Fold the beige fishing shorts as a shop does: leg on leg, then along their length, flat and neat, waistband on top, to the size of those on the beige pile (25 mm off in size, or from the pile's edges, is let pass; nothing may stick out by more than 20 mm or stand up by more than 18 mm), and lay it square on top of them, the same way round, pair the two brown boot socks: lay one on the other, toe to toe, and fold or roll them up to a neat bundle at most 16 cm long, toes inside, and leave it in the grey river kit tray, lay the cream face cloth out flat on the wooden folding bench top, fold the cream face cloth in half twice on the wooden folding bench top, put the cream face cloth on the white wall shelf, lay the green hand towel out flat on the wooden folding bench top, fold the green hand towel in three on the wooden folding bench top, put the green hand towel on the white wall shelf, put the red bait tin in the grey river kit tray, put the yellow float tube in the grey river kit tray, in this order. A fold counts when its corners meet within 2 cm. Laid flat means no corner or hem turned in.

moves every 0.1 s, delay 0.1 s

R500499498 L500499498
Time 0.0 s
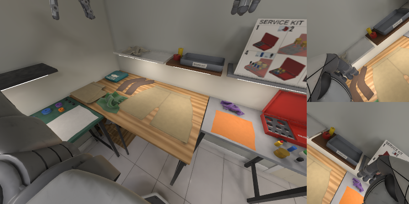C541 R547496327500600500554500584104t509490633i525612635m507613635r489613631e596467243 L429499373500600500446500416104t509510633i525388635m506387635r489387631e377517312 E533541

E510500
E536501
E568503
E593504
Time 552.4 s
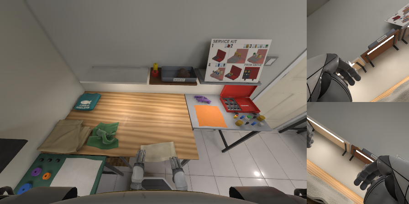C548 R531695287490562578492421561056t513515634i525587635m507587635r489587631e608633228 L482696299508547588496588453071t511493634i525406635m506406635r488405631e410642236 E500548

L499503498i500506500m500505500r500505500
L500503498t501497500i500505500m500505500r500505500
L500503498t501497500i500505500m500505500r500505500
L500502498t501496500i500505500m500505500r500505500
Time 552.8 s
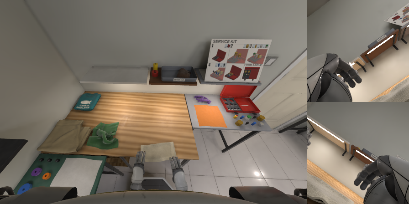C548 R531695287490562578492421561056t513515634i525587635m507587635r489587631e608633228 L482697298508547588496588453061t512490634i525413635m506412636r489412631e411642236 E500548

L499502498t501496500i500505500m500505500r500505500
L499503498t501496500i500505500m500505500r500505500
L500503498t501496500i500505500m500505500r500505500
L500503498t501495500i500504500m500505500r500505500
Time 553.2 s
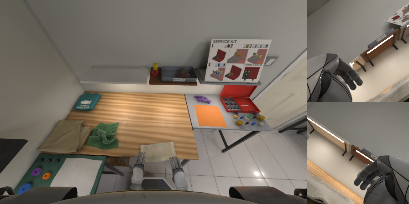C548 R531695287490562578492421561056t513515634i525587635m507587635r489587631e608633228 L481698297508547588496588453050t513485634i525419635m506419636r489418631e411642235 E500548

L500502498t501495500i500504500m500505500r500505500
L500502498t501495500i500504500m500505500r500505500
L499503497t501495500i500504500m500505500r500505500
L499503497t501495500i500504500m500505500r500505500
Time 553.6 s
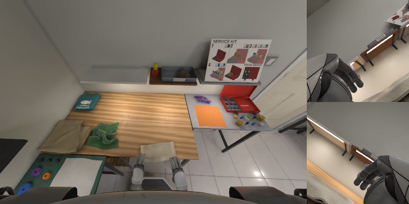C548 R531695287490562578492421561056t513515634i525587635m507587635r489587631e608633228 L482700297508547588496588453038t514479634i525425635m506425636r489424631e412642235 E500548

L499503498t501495500i500504500m500505500r500505500
L500503498t501495500i500504500m500505500r500505500
L500503498t501495500i500504500m500505500r500505500
L499502498t501495500i500504500m500506500r500505500
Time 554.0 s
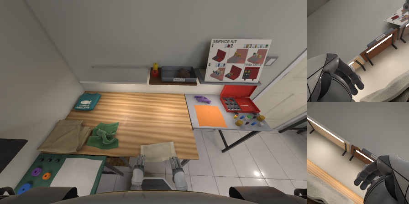C548 R531695287490562578492421561056t513515634i525587635m507587635r489587631e608633228 L481701296508547588496588453026t515473634i525430635m506432636r489431631e413643235 E500548

L499502498t501495500i500504500m500506500r500505500
L499503498t501495500i500505500m500506500r500505500
L500503498t501495500i500505500m500506500r500505500
L500503498t501496500i500505500m500506500r500505500
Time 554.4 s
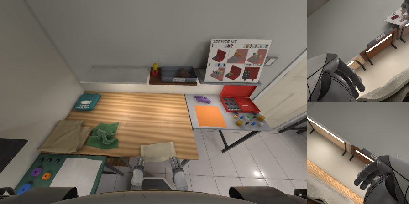C548 R531695287490562578492421561056t513515634i525587635m507587635r489587631e608633228 L481702295508547588496588453014t516467634i525435635m506439636r489437631e414643235 E500548

L500502498t501496500i500505500m500506499r500505500
L499502498t501496500i500505500m500506499r500505500
L499503498t501496500i500505500m500505500r500505500
L500503498t501495500i500505500r500505500
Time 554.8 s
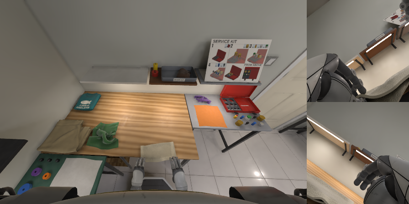C548 R531695287490562578492421561056t513515634i525587635m507587635r489587631e608633228 L481704295508547588496588453003t516462634i525441636m506446635r489443631e415643234 E500548

Lt501495500i500506500m500503500r500505500
L499500499t501493500i500506499
L499500499t501492500
Lt502487496i498507497m500505497
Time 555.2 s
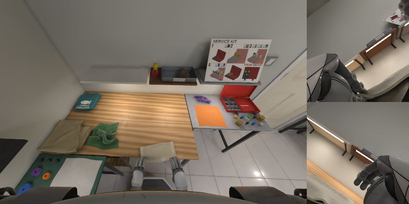C548 R531695287490562578492421561056t513515634i525587635m507587635r489587631e608633228 L481704294508547588496588453000t516462636i526446636m506446637r489449632e416643234 E500548

Lt504469487i495517493m499511494
Lt506455476i492525487m499516491
Lt507452473i492528485m499516490
Lt507453473
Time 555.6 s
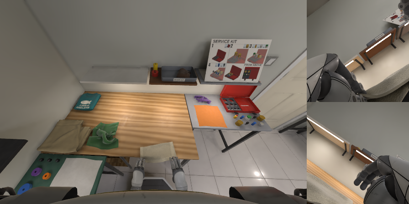C548 R531695287490562578492421561056t513515634i525587635m507587635r489587631e608633228 L481704294508547588496588453000t517459635i524446636m505448636r489449632e416643234 E500548

Lt507454473i492526486
Lt507454473
Lt507455474
Lt507455474
Lt507455474
Lt507455474
Lt507455474
R499499499 L500498500t507455474
R498500499501500500500 L500496500499500500500t507455474
R497501499 L499493501498501501500t507455474
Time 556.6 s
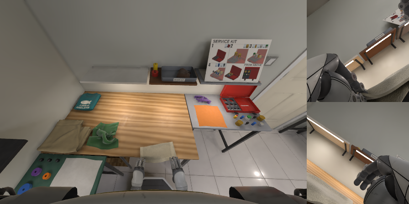C548 R531694287490562578492421561056t513515634i525587635m507587635r489587631e607633228 L481704294508547588496588453000t517458635i526447635m506447636r489449632e415643234 E500548

R496501498501499500500 L499491501497501501500t507455474
R495500498501499500500 L500489502497501500500t507455474
R495501498501499500500 L500489502497501500500t507455474
R495501498501499500500 L500489503497501500500t507455474
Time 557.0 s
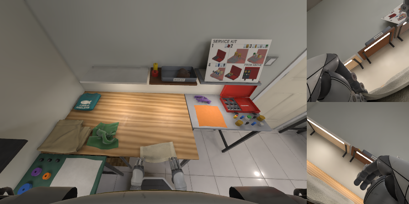C548 R530695287489560579492420560056t513515634i525587635m507587635r489587631e607634228 L481701295508551586495586449000t517458635i526447635m506447636r489449632e411642234 E500548

R496501498501499500500 L500489503497501500500t507455474
R496501498501499500500 L501490503497502500500t507455474
R495501498501499500500 L500490503497502500500t507455474
R495501498502499500500 L500490504497502501500t507455474
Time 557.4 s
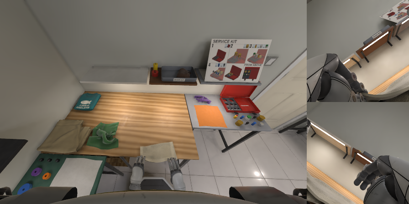C548 R528695286488559580491419558056t513515634i525587635m507587635r489587631e605635228 L481697296509555583494583445000t517458635i526447635m506447636r489449632e406640234 E500548

R495501498 L500490504497502501500t507455474
R494501498501499501500 L501491505496502500500t507455474
R495501497 L501491505496502500500t507455474
R495501497501499500500 L501491505497502501500t507455474
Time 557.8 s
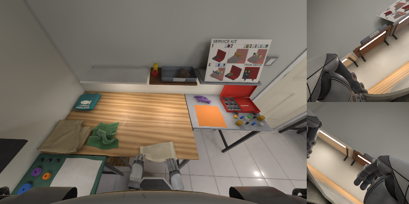C548 R526696286486557581491418557056t513515634i525587635m507587635r489587631e603636228 L482693298511560579492580441000t517458635i526447635m506448636r489449632e401638235 E500548

R495501498502499500500 L501490505497502501500t507455474
R495501498 L501491506496502501500t507455474
R495502498501499500500 L502491506496502500500t507455474
R495501498501499500500 L502491506496502500500t507455474
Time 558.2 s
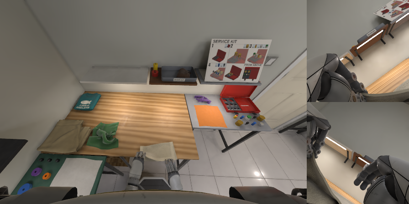C548 R523697285485556582490417555056t513515634i525587635m507587635r489587631e600637229 L483689301513565575488576436000t517458635i526447635m506448636r489449632e397636237 E500548

R495501498501499500500 L502491506497503501500t507455474
R495501497501499500500 L502492507497502501500t507455474
R494501497502499500500 L502492507496502500500t507455474e494497508
R495501498 L502492507496502500500t507455474
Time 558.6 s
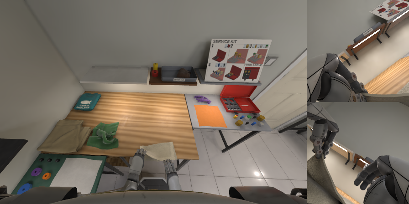C548 R521697284484554582490416553056t513515634i525587635m507587635r489587631e599638229 L484686303514569571486573433000t517458635i526447635m506448636r489449632e395635238 E500548

R496501499 L502494505t507455474
L501496502499501500500t507455474
Lt507455474
Lt507455474
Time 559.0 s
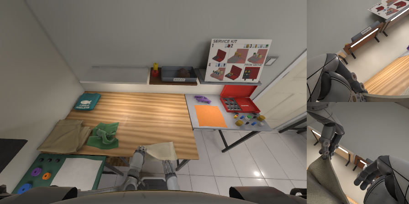C548 R520698284484553583489415552056t513515634i525587635m507587635r489587631e597639229 L484684306516572568484570430000t517458635i526447635m506448636r489449632e393634241 E500548

Lt507455474
R500500499 Lt507455474
Lt507455474
R498499500 Lt507455474
R495498501500499500500 Lt507455474
R492498502499499500500e498501507 Lt507455474
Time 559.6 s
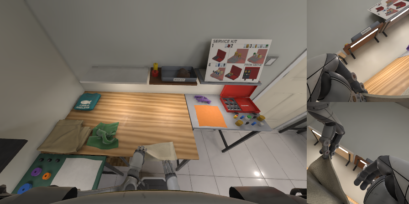C548 R519698284484553583489415552056t513515634i525587635m507587635r489587631e597639229 L484684306516572568484570430000t517458635i526447635m506448636r489449632e393634241 E500548

R490497503499499500500e498502507 Lt507455474
R490497504499499500500e498502505 L500500500t507455474
R490497505498499500500e498501503 Lt507455474
R490497505498499500500 Lt507455474
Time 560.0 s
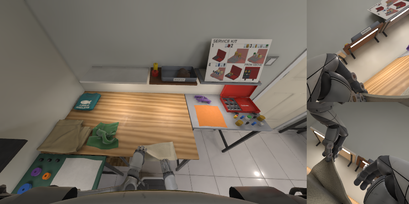C548 R516697285482554582489416553056t513515634i525587635m507587635r489587631e596639231 L484684306516572568484570430000t517458635i526447635m506448636r489449632e393634241 E500548

R491497505499499500500 Lt507455474
R491498505499498500500 Lt507455474
R492498506499498499500 Lt507455474
R492498506498499499500 Lt507455474
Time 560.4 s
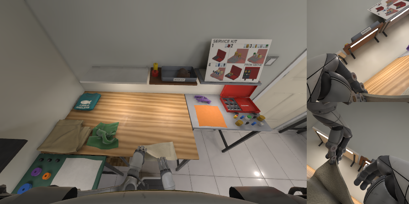C548 R512696288481556580487417555056t513515634i525587635m507587635r489587631e595640233 L484684306516572568484570430000t517458635i526447635m506448636r489449632e393634241 E500548

R493498506498499500500 Lt507455474
R493498506499499500500 Lt507455474
R494498506499499500500 Lt507455474
R494498506499499500500 Lt507455474
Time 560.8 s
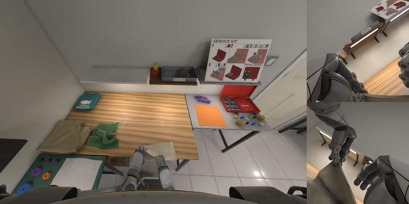C548 R508695291480558579486419557056t513515634i525587635m507587635r489587631e594640234 L484684306516572568484570430000t517458635i526447635m506448636r489449632e393634241 E500548

R495498506498499499500 Lt507455474
R496498507498499499500 Lt507455474
R497499507499499500500 Lt507455474
R497499507499499500500 Lt507455474
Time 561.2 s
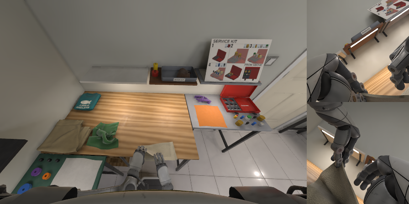C548 R506695294480561577484421559056t513515634i525587635m507587635r489587631e594640236 L484684306516572568484570430000t517458635i526447635m506448636r489449632e393634241 E500548

R497499507 Lt507455474
R497499507 Lt507455474
R497500507 Lt507455474
R498500508 Lt507455474
